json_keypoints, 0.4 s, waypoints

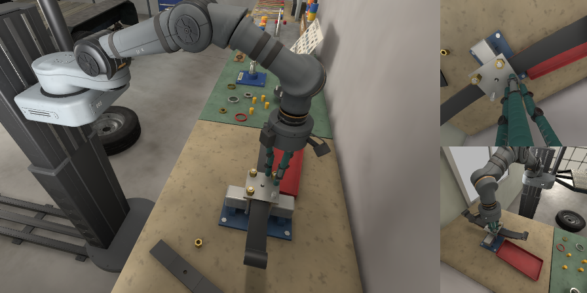R 703 -81 162, -1 0 -100, -18 98 0, 28. Base. Camera 633 -539 669, -14 72 -68, 98 21 2
{"arm": {"points": [704.2, -80.7, 281.6, 707.7, -104.5, 161.6, 699.2, -56.9, 161.7]}, "base": [0.0, 0.0, 0.000]}

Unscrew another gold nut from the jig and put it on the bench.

{"arm": {"points": [704.5, -79.8, 282.1, 704.1, -96.4, 162.1, 703.6, -62.9, 162.2]}, "base": [-0.2, 0.0, 0.000]}
